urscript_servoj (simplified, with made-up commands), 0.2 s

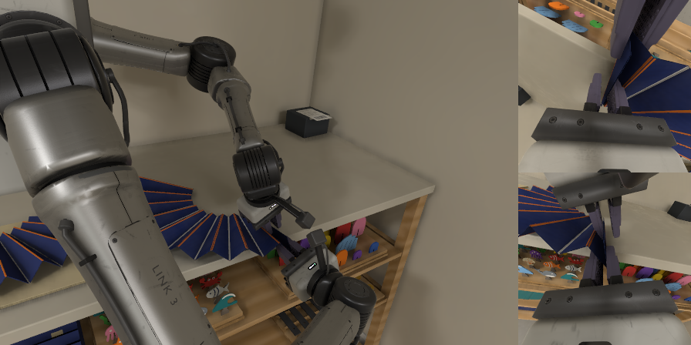R joints 10 44 -32 90 138 -69 55, 406 -205 845, -3 100 0, 92 3 38, 10. L joints 82 -13 -112 90 64 -87 26, 404 -143 870, 37 19 -91, -92 -7 -39, 14. Torso joints 429. Base. Camera 19 -650 1315, 50 73 -46, 84 -54 7
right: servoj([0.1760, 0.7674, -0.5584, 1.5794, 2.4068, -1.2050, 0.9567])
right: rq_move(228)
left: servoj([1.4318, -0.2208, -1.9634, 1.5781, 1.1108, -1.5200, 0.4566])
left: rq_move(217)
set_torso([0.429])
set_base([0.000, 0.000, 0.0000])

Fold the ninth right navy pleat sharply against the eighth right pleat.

right: servoj([0.1486, 0.7720, -0.5459, 1.6023, 2.4143, -1.1739, 0.9553])
right: rq_move(241)
left: servoj([1.4332, -0.2119, -1.9611, 1.5978, 1.1027, -1.5131, 0.4623])
left: rq_move(219)
